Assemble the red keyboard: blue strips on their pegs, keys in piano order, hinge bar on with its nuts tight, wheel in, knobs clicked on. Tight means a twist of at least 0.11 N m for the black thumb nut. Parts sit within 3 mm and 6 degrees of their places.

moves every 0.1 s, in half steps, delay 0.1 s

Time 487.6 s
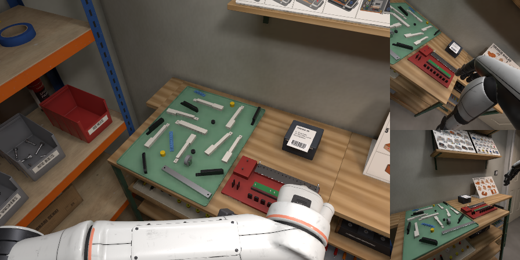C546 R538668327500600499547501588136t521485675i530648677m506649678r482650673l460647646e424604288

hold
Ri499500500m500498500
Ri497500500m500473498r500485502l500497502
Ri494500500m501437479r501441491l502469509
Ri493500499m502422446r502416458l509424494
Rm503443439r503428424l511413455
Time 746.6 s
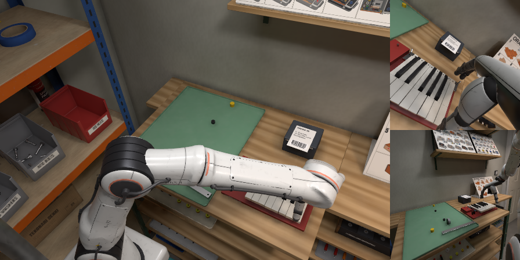C546 R570709374500600502553499585136t521485675i534649677m509649678r486557593l470555584e458613337

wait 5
R490484501500502500500t500507501i500495501m500498500
R477474507500506500500t500513502i500488502m500493500
R455474514500518500500t500517501i500484501m500488500
R438484518500530500500t500513500i500487500m500488500
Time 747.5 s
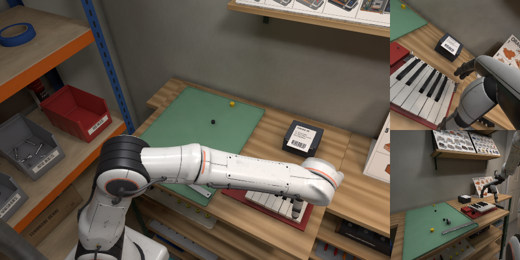C546 R565705375500600502558499581121t521497677i534637678m509642678r486557593l470555584e451610337

R436488518500540500500t500511500i500489500m500488500
R443494515498546500500t500511500i500488500m500488500
R453498514498544500500t500515500i500487500m500488500
R459498513498540500500t500513500i500488500m500488500
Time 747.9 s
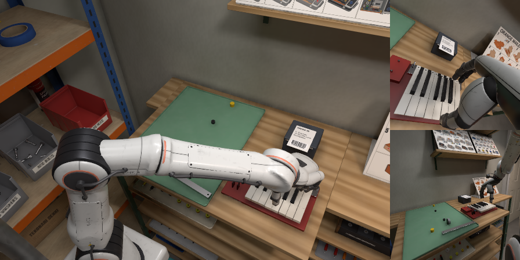C546 R554704378500600502579499561095t521510677i534623678m509629678r486557593l470555584e432605337

R465498510498536502500t500510500i500488500m500488500
R467498510500534502500t500509500i500488500m500488500
R469498510500532500500t500508500i500488500m500488500
R469498510498532500500t500509500i500488500m500488500
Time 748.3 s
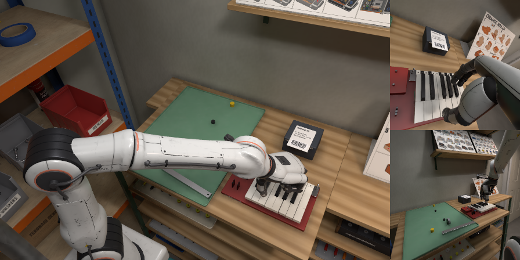C546 R546704381501600502594499533062t521525677i534606678m509612678r486557593l470555584e422604336

R469500510498532500500t500509500i500488500m500488500
R469500510498532502500t500509500i500495500m500488500
R467500510498534502500t500509500i500495500m500489500
R465500510498538502500t501505499i499496499m500497499r500500499
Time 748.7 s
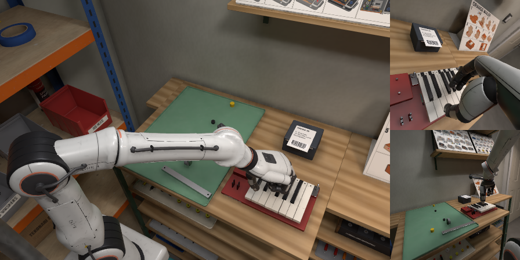C546 R540703383501600502599499512042t521534677i534596678m509598678r486557593l470555584e417604334

R461500513498542502500t501500500i500497500m500498500r500500501
R457500513498546502500t500499500
R455500514498550502500t500511498i500496499m500493499r500500498l500501499
R455500512496550502500t500502500i500501500m500498500r499500500l500500501
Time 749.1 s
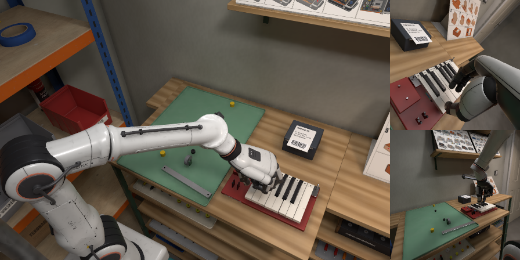C546 R531703386501600502598499478036t522537676i534593678m509595678r486557594l470555584e416604333

R455500514497550504500t500505499i500498499m500498499r500500499l501500500
R453502514499550504500t500496501i500502501m500502501r500500501l501500501
R453502514499550504500
R453502514499550504500
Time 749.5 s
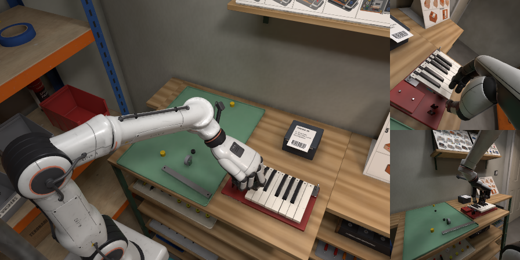C546 R521703389502600501582499443029t522541676i534592678m509592677r486557593l470556584e420604336

R454502516499550506500
R453502514501550506500
R453502514501548506500
R453502514499548506500
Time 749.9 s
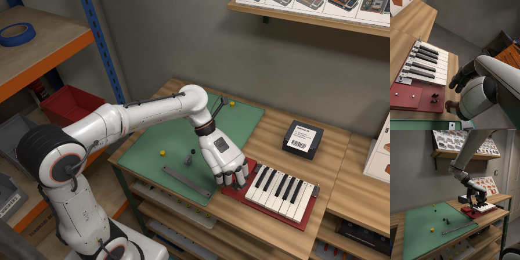C546 R511703392502600501555500416032t522540676i533593678m509593678r486557594l470556585e425604342

R453502514499550506500
R453502514501550504500
R453502514501550504500
R453502514501550506500
